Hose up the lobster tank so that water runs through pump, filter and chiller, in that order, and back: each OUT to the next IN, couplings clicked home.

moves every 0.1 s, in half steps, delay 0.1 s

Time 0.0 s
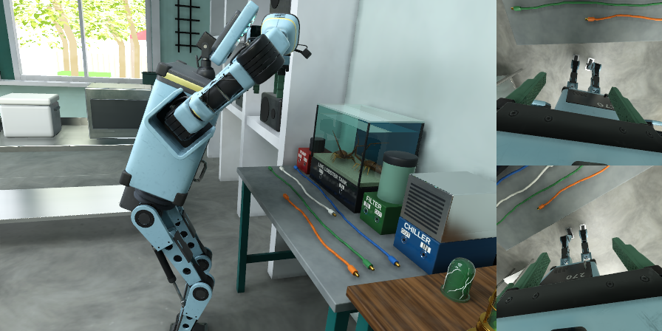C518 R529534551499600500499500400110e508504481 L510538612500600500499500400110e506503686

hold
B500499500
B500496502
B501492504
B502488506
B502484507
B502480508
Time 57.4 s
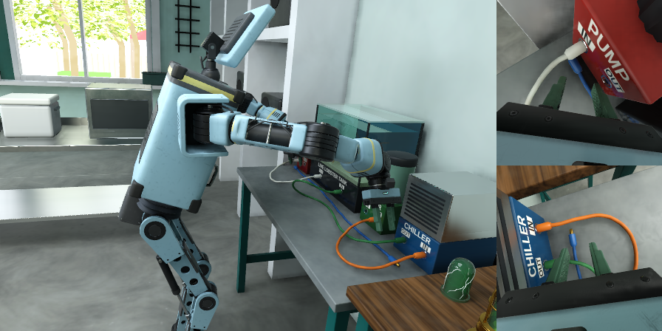C518 R617629493511587451402500478035e552555478 L578644700525587543586500450046e498562695

L508538510
L503524505
L501512502
L498508500500498500500
L492504498500490500500
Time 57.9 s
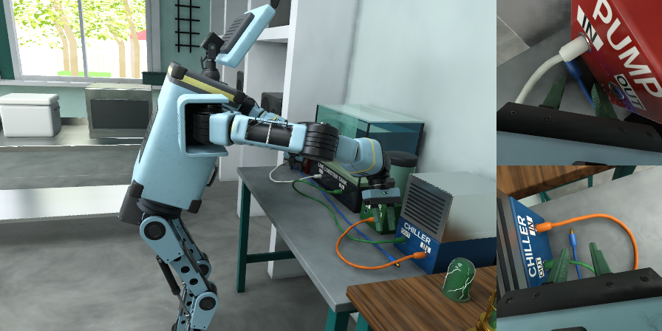C518 R617629493511587451402500478035e552555478 L579651702525587543587500450046e499566693

L486502497500482500500
L481500493500474500500
L480500491500466500500
L480500491500464500500
L479500493502462500500e517500484
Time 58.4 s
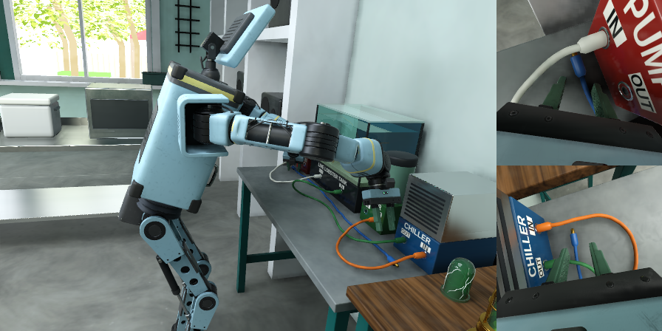C518 R617629493511587451402500478035e552555478 L574651700515587547596500471046e500566692

L481500493502462500500
L482500491500462500500
L482502489500462500500
L484500490500464500500
L484500490500464500500
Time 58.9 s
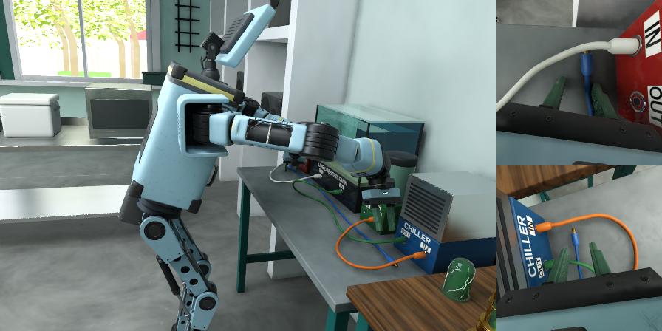C518 R617629493511587451402500478035e552555478 L569651697497587550600500506046e504568688

L486500490500464500500
L487500493500470500500
L491500496500478500500
L497500497500488500500
hold
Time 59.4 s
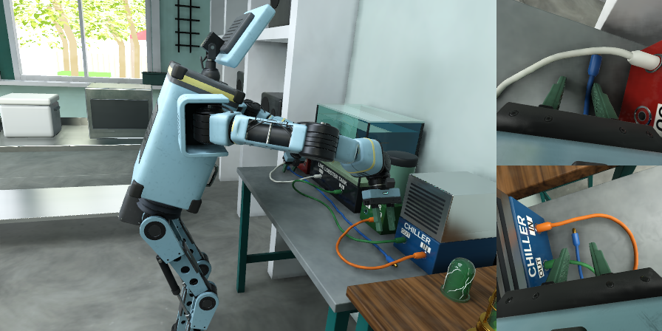C518 R617629493511587451402500478035e552555478 L566651695484587547594500533046e507571684

hold
hold
hold
hold
hold
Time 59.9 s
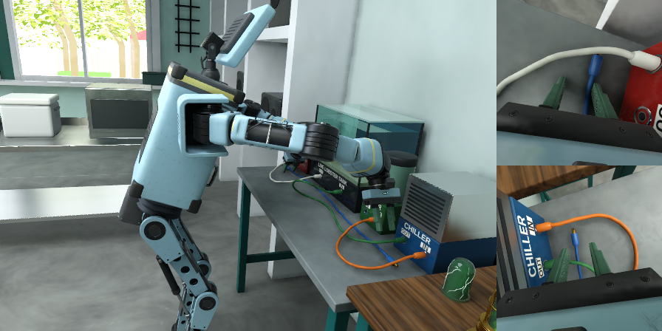C518 R617629493511587451402500478035e552555478 L566651695483587547594500533046e507571684

hold
hold
R510518486500502500500 L504498509500502498490
R519536474 L508498518503504497500e500492502
R521544472500502500500 L511498521503506497500
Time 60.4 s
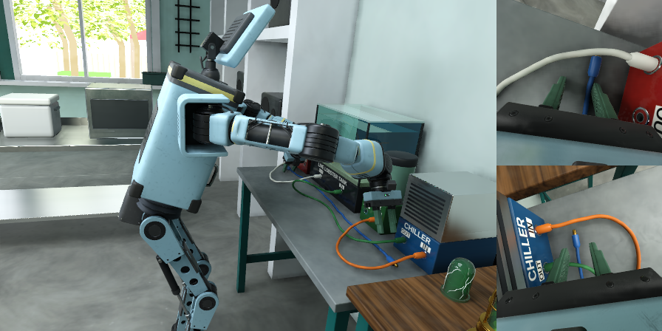C518 R619633490510587451402500479035e552558479 L567651698485587548595499532036e507570684

R518546478 L512498519501506496500
R513550483 L507500522501506496500
R510550486498502500500 L503500521501506496500
R508552492 L499502520
R504552499 L499504520
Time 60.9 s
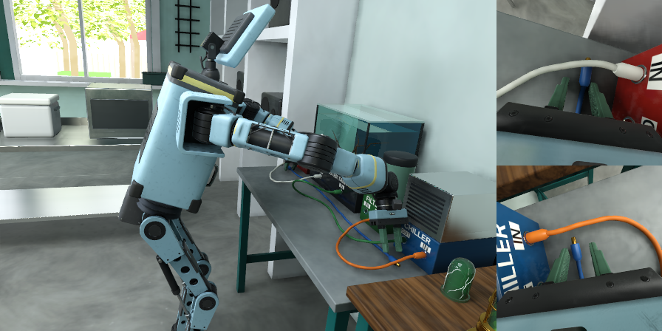C518 R623646486509586451402500481035e553567485 L568651703490586549596495527036e505570686

R500542500 L498504518
R500530500 L495504513
R500516500 L496504509
R500506502
hold
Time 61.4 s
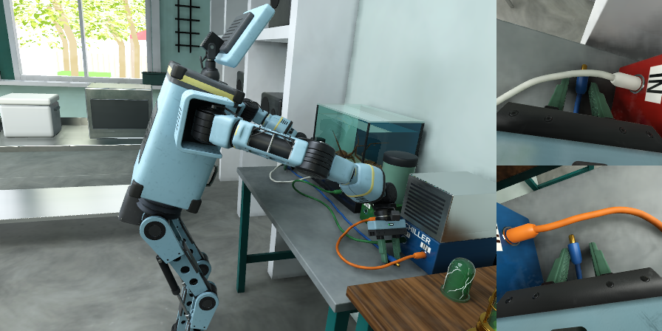C518 R623653486510586450402500481035e553571488 L568651706490587549596495527036e505570687

hold
R500506502502500500464 L501504502500500500464
hold
hold
hold
hold
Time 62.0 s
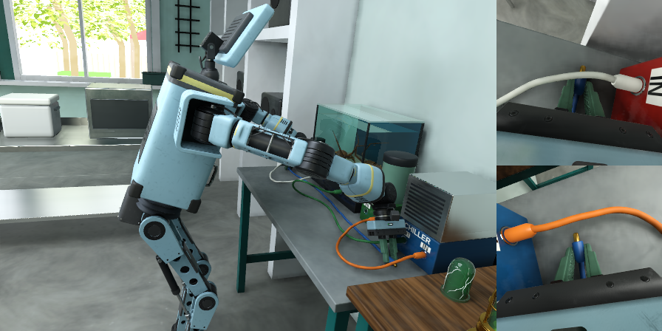C518 R622653486509586451402499481017e553571488 L567651706490587549596496528018e505570687

R504506501
hold
hold
R500486506 L507496479
R498468510500498498500 L512488460
R494458509500492498500 L510476451
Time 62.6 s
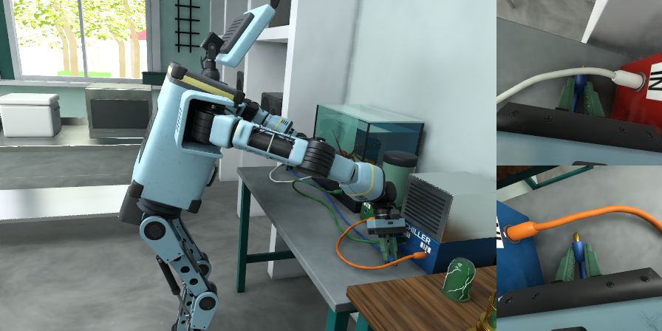C518 R622651487510587451402500481017e553570487 L568651703490587549596496527018e505570687

R490458506500486500500e495460470 L501470457e506476500
R492454506500478502500 L493470469500504500500
R491452510500472502500 L492474482500508500500
R486456521500468500500 L492482490500516502500
R483460535500468500500 L496488493500526502500
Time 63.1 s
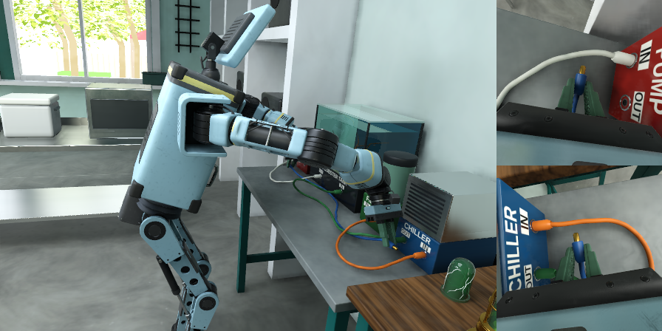C518 R620638490521586454409500459017e550558475 L568643694494586550598495521018e504564689

R480472545501468502500 L497490497500532502500
R480482553501466502500 L495490495500534502500
R479490557500466500500 L495490495500536500500
R479496557500466500500 L493492494500536500500
R479500557500466500500 L491494494500536502500e476482523
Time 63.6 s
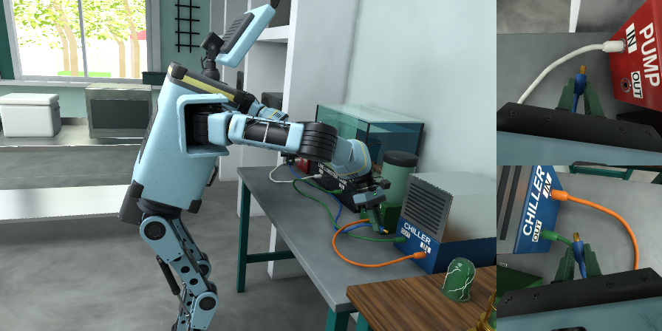C518 R614633504534587463426500432017e549553472 L566640693509586550599496488018e498560695

R481502559500466500500 L491494494500536502500
R481504559500466500500 L491496494500536502500
R481504559500466500500 L489498493500536502500
R481506559502466500500e504494509 L489500493500536500500
R479506559502466500500 L491502496502536500500
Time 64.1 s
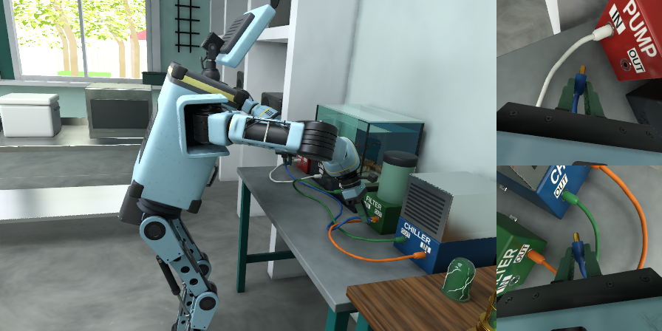C518 R609634520544587476452500412017e550553473 L564639691525586544589497455018e490557701

R479504559500466500500 L500504498501534502500
R478506561500464500500 L511506499500534502500
R481506559500466500500 L516504500500536502500e488492507
R483508560500466500500 L516502502500536500500e490492506
R487510561500466500500 L518500502500536500500
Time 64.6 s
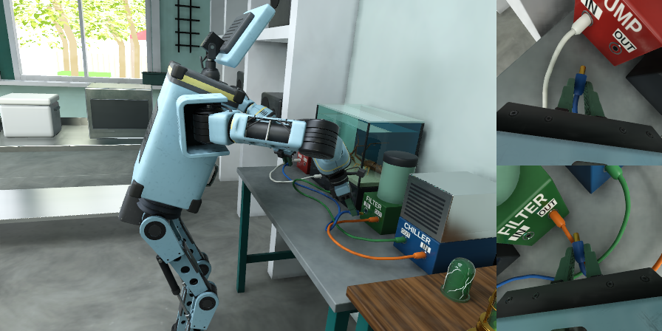C518 R605635535549586490480500402017e551553476 L566640691536586535572499430018e487556704

R491512562500466500500 L518502501500536502500
R499514560502466500500 L518502501500536502500
R509518554502468500500 L516502500500534500500
R520522542500470500500 L516502500500534500500
R530520530500474500500 L514502501502534500500
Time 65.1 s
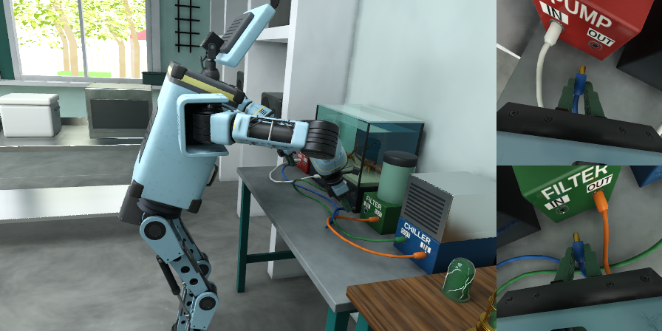C518 R605639551549587506512500401017e553554482 L571640691545586522544499410018e484556705

R531518518500480500500 L512500501502530500500e500490500
R524514510500488500500 L511500499500522502500
R514508503 L506500500500512502500
hold
L500500500
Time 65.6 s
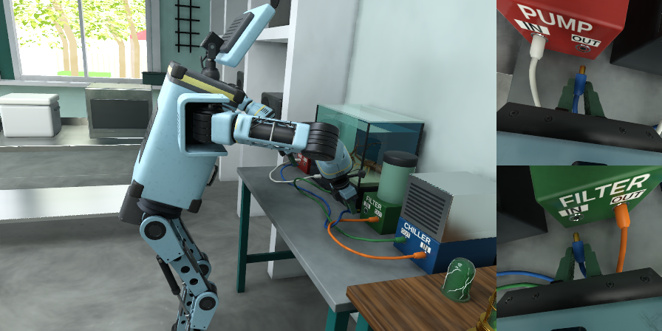C518 R611643554548587512525500403017e555557487 L573641691548587513525500403018e484554705

hold
hold
hold
R513500497 L510498509
R526500496 L520496518
R529500501 L523496514
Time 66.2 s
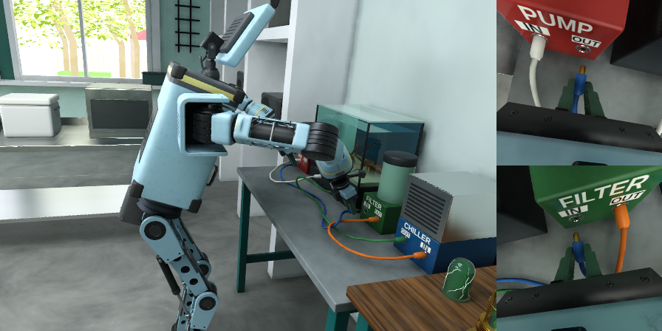C518 R612643554548587512525500403017e555557487 L575640692548587513526500403018e485554705

R523500506 L521498507
R517502504 L517500504
R514504503500500498500 L513504505
R512504503e503498511 L512504503
R512502503 L512504503
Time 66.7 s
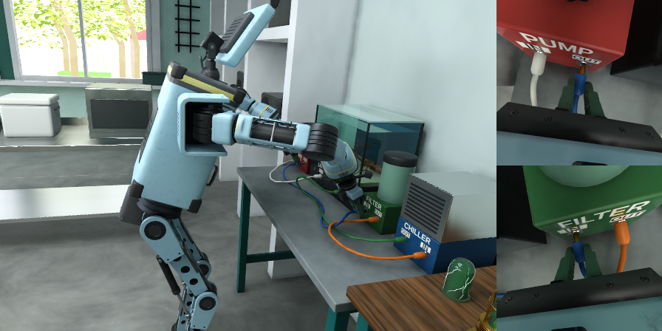C518 R618643554548587512525500403017e555558490 L580640694548587513526500403018e488555703

R517502504 L514502503
R521502505 L516500504
R517502506 L514500503
hold
hold
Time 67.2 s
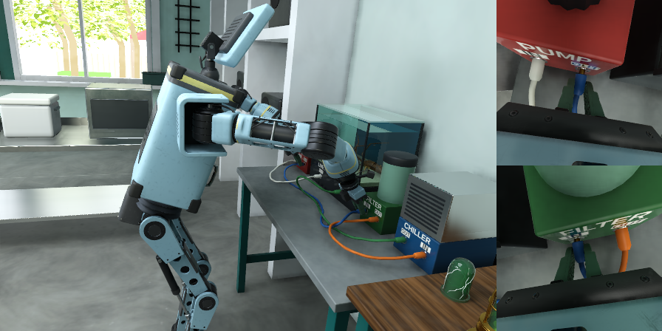C518 R619643555548587512525500403017e556558492 L582640695548587513525500403018e490556702

hold
R517502506 L514500503
R525500508 L523500506
R529502509 L527500507
R534502511 L531500508
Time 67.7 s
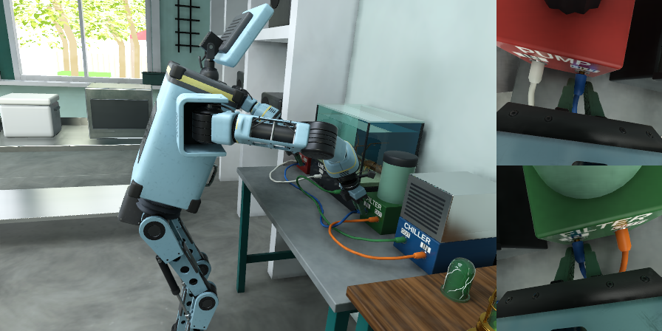C518 R620643555547587512525500403017e556558494 L583640695547587512526500403018e491557700

L531502510
hold
L523500506
hold
R525502508 L521500505
R513502505 L512500503e498492501
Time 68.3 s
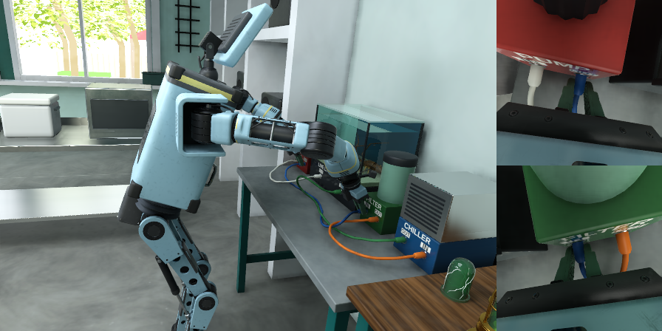C518 R621643555547588512525499403017e556558494 L584640695547588512526500403018e492557700

R501502502 L502500500e492490506
R498502501 L496500499
R496502501 L496500499
L496500499
R496500501
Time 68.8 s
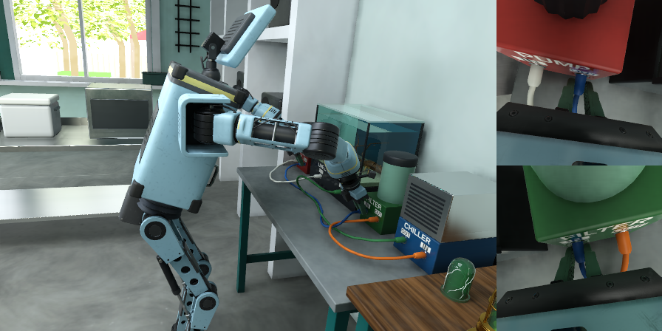C518 R621643555549587512525500403017e556558492 L584641695548587513525500403018e491556701

hold
hold
R496500501500500500518 L494500499500500500518
hold
hold
hold
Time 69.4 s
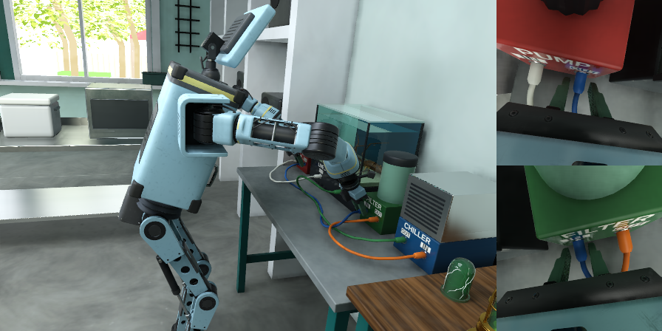C518 R620643555549586512525500403035e556558492 L583641695549586513526500403036e490556701

hold
hold
R496490499 L498488500
R492470498 L494470499
R485458500 L489458493
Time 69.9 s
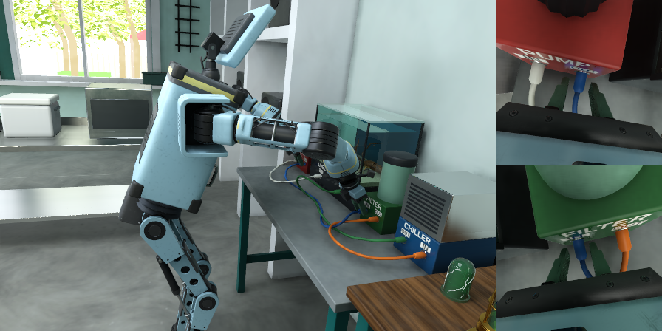C518 R619640555549586512525500403035e556556491 L583638695549586513526500403036e489554702

R478458505 L484458483
R466464512500500502500 L478462472
R456466520 L471466460e481474510
R441470528 L464470448e482474508
R429474536 L457476435
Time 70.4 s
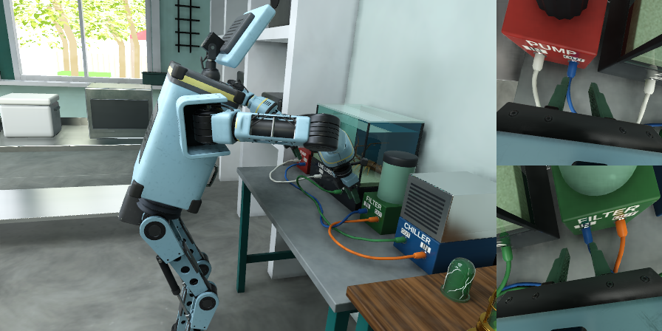C518 R611631558548587512525500403035e555551488 L577628688549586513525500403036e485549705

R419478541 L451480426
R413488544 L446486418
R419488541 L452486422
R431492536e506488526 L459492434e505492497
R452496525 L472496456
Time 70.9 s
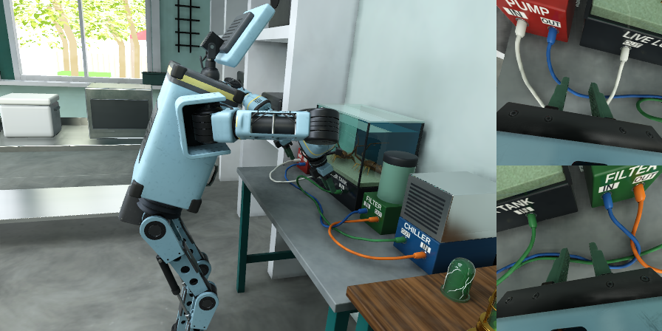C518 R587626570549586512525500403035e556546493 L562623666549586513525500403036e482546706

L488498481
R498500501
hold
hold
hold
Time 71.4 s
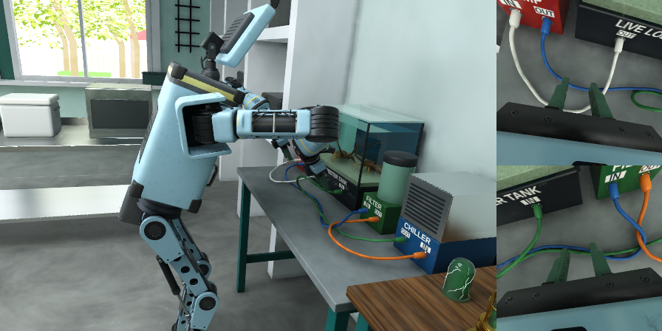C518 R585626572548587512525500403035e556546494 L560623663548587513525500403036e482546706

hold
R500500500
hold
hold
hold
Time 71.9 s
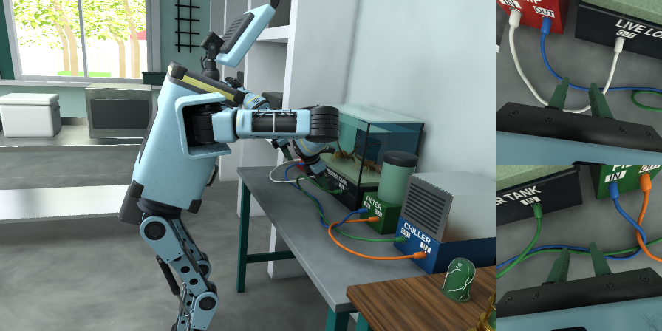C518 R585626572548587512525500403035e556546494 L560623663548587513525500403036e482546706

done
